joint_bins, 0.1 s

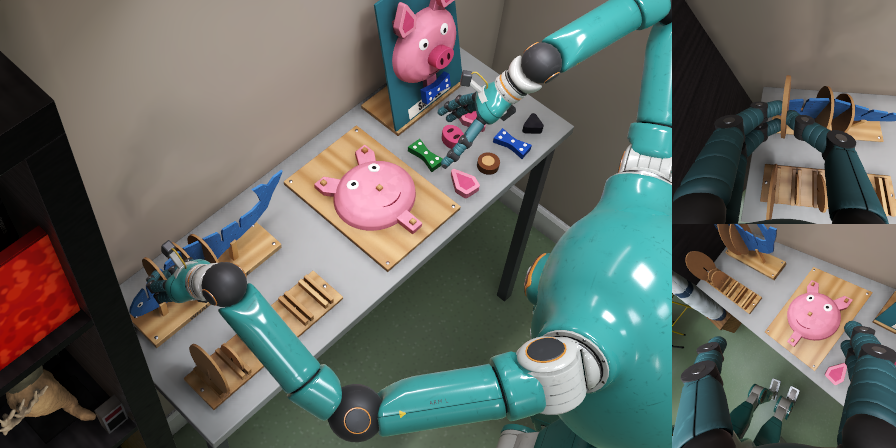R joints 15 126 37 133 -69 46 -39, 430 -154 285, 53 39 -75, 37 -90 -22, 126, tips 0 -75 146, 12 74 147, -12 74 147. L joints 88 59 -22 67 -118 74 -91, 763 347 246, 70 -16 -69, -27 -96 -5, 0, tips 0 8 144, 12 -7 146, -12 -7 146. Torso joints 400. Base. Camera 77 1021 1778, 25 -50 -83, -89 -46 0

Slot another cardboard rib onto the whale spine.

128 128 128 128 128 128 128 255 128 128 128 128 128 128 128 128 128 133 123 126 116 127 124 122 0 128 128 128 128 128 128 128 128 128 128 128 128 128
